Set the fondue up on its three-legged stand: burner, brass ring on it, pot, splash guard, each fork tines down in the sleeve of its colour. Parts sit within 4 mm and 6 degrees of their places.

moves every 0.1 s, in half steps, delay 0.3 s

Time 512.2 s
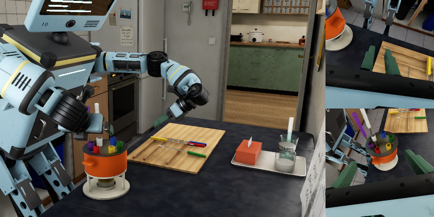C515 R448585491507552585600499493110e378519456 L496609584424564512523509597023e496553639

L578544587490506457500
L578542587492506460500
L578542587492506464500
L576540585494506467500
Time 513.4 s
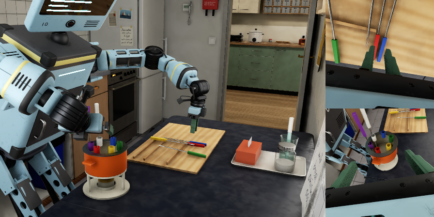C515 R448585491507552585600500493110e378519456 L540635636491600503539500592023e490552681

hold
L484510510500500500487
L468520522
L462534528
L465544525500502500500
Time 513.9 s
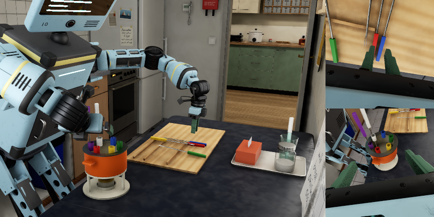C515 R448585491506552585600500493110e378519456 L540635636492600503539500592021e490552681

L479546514
L492542506
L498536499
L500528500
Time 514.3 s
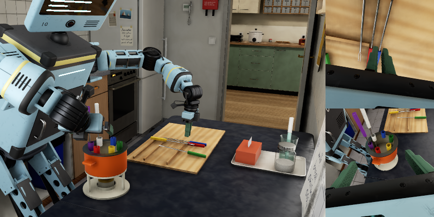C515 R448585492506552585600500493110e378519456 L532644642492600503540500592010e486554687

L500516500
hold
hold
L500498500500500500490
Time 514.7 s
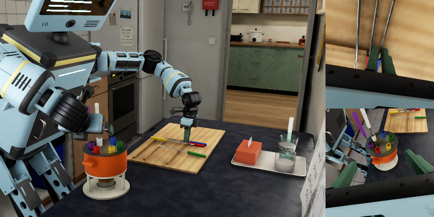C515 R448585491506552585600500493110e378519456 L532651642492600503540500592010e487558686

hold
hold
hold
hold
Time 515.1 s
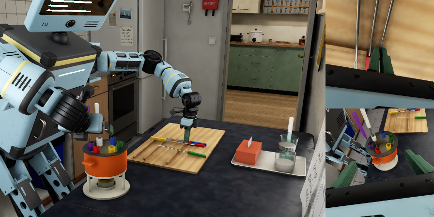C515 R448585491506552585600500493110e378519456 L532651642492600503540500592004e487558686

hold
L501474498499502497500
L498444493495504496500e489468522
L489414476485508493500
L478398457478514489500
L468402435474518488500
